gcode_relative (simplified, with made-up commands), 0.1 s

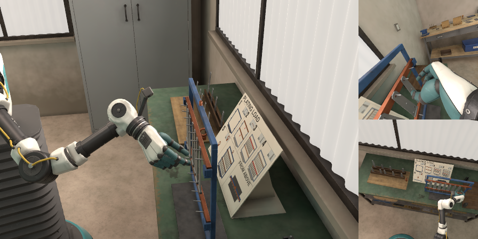R 542 -660 1095, 79 -25 -56, -29 -96 1, 17, tips 15 24 124, 15 69 125, 7 43 74, -10 39 65, -22 40 58. Base. Camera 233 -1423 1681, 31 81 -49, 93 -38 -3

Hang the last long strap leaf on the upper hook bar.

G91 G1 X1.3 Y17.4 Z-6.4 A0.3 B0.7 C0.2 S17.2
